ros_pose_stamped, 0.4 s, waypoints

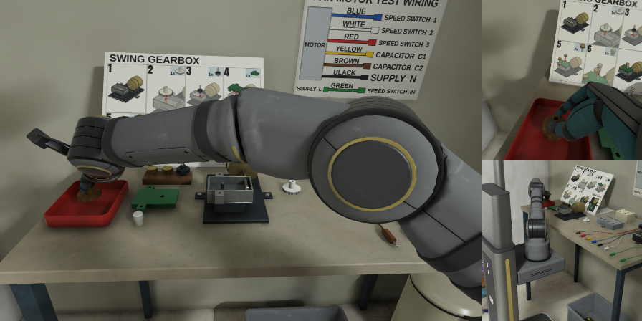R 442 567 901, 16 59 -79, 97 -24 2, 2, tips 12 28 104, 13 48 105, 6 38 53. Base. Camera -33 319 1179, 90 -8 -42, -7 -100 4
pose: {position: {x: 0.4415, y: 0.5671, z: 0.9008}, orientation: {x: -0.742, y: -0.586, z: -0.263, w: 0.193}}
gripper: {position: 0.0023}
thumb: {thumb_x: 0.0124, thumb_y: 0.0277, thumb_z: 0.1040}
index: {index_x: 0.0135, index_y: 0.0477, index_z: 0.1048}
middle: {middle_x: 0.0059, middle_y: 0.0376, middle_z: 0.0533}
base: {forward: 0.0000, left: 0.0000, turn_left: 0.000}

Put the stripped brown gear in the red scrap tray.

pose: {position: {x: 0.4413, y: 0.5668, z: 0.8776}, orientation: {x: -0.744, y: -0.583, z: -0.257, w: 0.201}}
gripper: {position: 0.0000}
thumb: {thumb_x: 0.0135, thumb_y: 0.0396, thumb_z: 0.1002}
index: {index_x: 0.0151, index_y: 0.0373, index_z: 0.1010}
middle: {middle_x: 0.0058, middle_y: 0.0377, middle_z: 0.0532}
base: {forward: 0.0008, left: 0.0007, turn_left: 0.001}
